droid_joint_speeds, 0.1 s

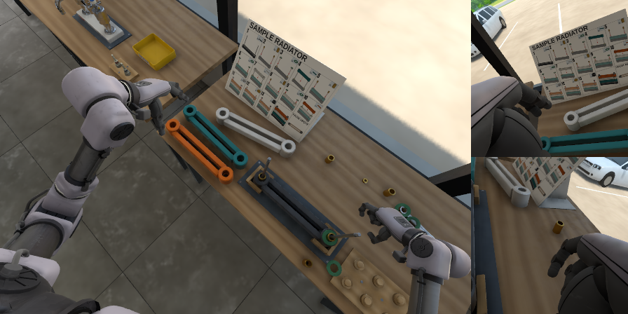R joints -1 30 98 56 -69 -23, 439 -341 92, -14 20 -97, 88 48 -3, 30, tips 15 16 109, 24 78 110, 5 43 74, -11 40 66, -27 38 59. L joints 6 36 136 38 -93 33, 450 311 336, 0 -20 -98, -100 0 0, 96, tips 15 12 123, 26 -105 124, 5 -106 125, -16 -106 122, -40 -102 103. Torso joints 602. Base. Head 23 69. Camera 211 22 869, 33 14 -93, 40 -92 0

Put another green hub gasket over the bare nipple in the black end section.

[-0.03, -0.12, -0.17, -0.66, 0.59, 0.38, 0.69, 0.000, 0.000, 0.000, 0.000, 0.000, 0.000, 0.000, 0.000, 0.000, 0.000, 0.000, 0.000, 0.000, 0.000, 0.000, 0.00, 0.02, 0.00, 0.01, 0.01, 0.01, 0.00, 0.000, 0.000, 0.000, 0.000, 0.000, 0.000, 0.000, 0.000, 0.000, 0.000, 0.000, 0.000, 0.000, 0.000, 0.000, 0.000, 0.000, 0.000, 0.00, 0.00, 0.00]
